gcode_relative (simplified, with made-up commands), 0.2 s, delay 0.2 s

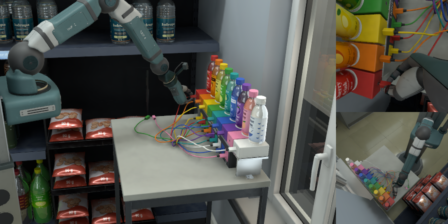R 742 45 108, 85 39 -36, -16 -46 -87, 1, tips 15 36 124, 17 58 125, 7 45 63. Base. Camera -174 -1384 752, 45 80 -39, 87 -48 1

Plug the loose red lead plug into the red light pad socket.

G91 G1 X2.8 Y-0.1 Z0.6 A0.7 B1.3 C-1.0 S0.6
M100 (index) 0.0 -1.1 -0.8
M100 (middle) 0.0 0.0 -1.2
